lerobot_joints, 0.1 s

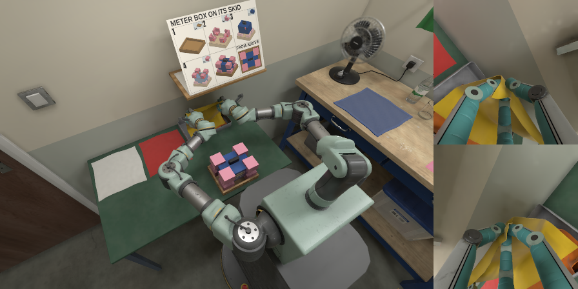R joints 82 24 -92 88 34 -75 -73, 754 -103 174, 93 0 -36, -36 0 -93, 0, tips 0 -9 148, 4 5 148, -7 5 149. L joints 80 22 -89 85 34 -76 -76, 761 92 173, 93 1 -37, 37 0 93, 1, tips 0 8 149, 5 -7 148, -6 -7 149. Torso joints 323. Base. Camera -21 359 993, 51 -29 -81, -50 -87 0
{"right_j1.pos": 81.5, "right_j2.pos": 24.2, "right_j3.pos": -92.1, "right_j4.pos": 88.0, "right_j5.pos": 34.1, "right_j6.pos": -75.2, "right_j7.pos": -72.7, "right_grip.pos": 0, "right_thumb_x.pos": 0.0, "right_thumb_y.pos": -8.6, "right_thumb_z.pos": 148.4, "right_index_x.pos": 4.1, "right_index_y.pos": 5.4, "right_index_z.pos": 148.5, "right_middle_x.pos": -7.0, "right_middle_y.pos": 5.1, "right_middle_z.pos": 148.9, "left_j1.pos": 79.5, "left_j2.pos": 22.0, "left_j3.pos": -88.8, "left_j4.pos": 85.1, "left_j5.pos": 33.5, "left_j6.pos": -75.7, "left_j7.pos": -75.5, "left_grip.pos": 0, "left_thumb_x.pos": 0.0, "left_thumb_y.pos": 7.7, "left_thumb_z.pos": 148.5, "left_index_x.pos": 5.1, "left_index_y.pos": -6.7, "left_index_z.pos": 147.7, "left_middle_x.pos": -6.0, "left_middle_y.pos": -6.5, "left_middle_z.pos": 149.1, "t1.pos": 323.3, "forward.pos": 0.0, "left.pos": 0.0, "turn_left.pos": 0.0}

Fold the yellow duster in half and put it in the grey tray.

{"right_j1.pos": 81.8, "right_j2.pos": 20.8, "right_j3.pos": -93.7, "right_j4.pos": 77.5, "right_j5.pos": 37.3, "right_j6.pos": -67.0, "right_j7.pos": -78.7, "right_grip.pos": 0, "right_thumb_x.pos": 0.0, "right_thumb_y.pos": 3.8, "right_thumb_z.pos": 142.5, "right_index_x.pos": -8.2, "right_index_y.pos": -4.7, "right_index_z.pos": 139.8, "right_middle_x.pos": 7.7, "right_middle_y.pos": -3.9, "right_middle_z.pos": 140.1, "left_j1.pos": 79.9, "left_j2.pos": 18.6, "left_j3.pos": -90.2, "left_j4.pos": 74.4, "left_j5.pos": 36.3, "left_j6.pos": -67.2, "left_j7.pos": -81.3, "left_grip.pos": 0, "left_thumb_x.pos": 0.0, "left_thumb_y.pos": -4.5, "left_thumb_z.pos": 141.8, "left_index_x.pos": -6.1, "left_index_y.pos": 2.9, "left_index_z.pos": 140.4, "left_middle_x.pos": 8.0, "left_middle_y.pos": 5.0, "left_middle_z.pos": 139.7, "t1.pos": 323.3, "forward.pos": -0.1, "left.pos": 0.2, "turn_left.pos": 0.0}
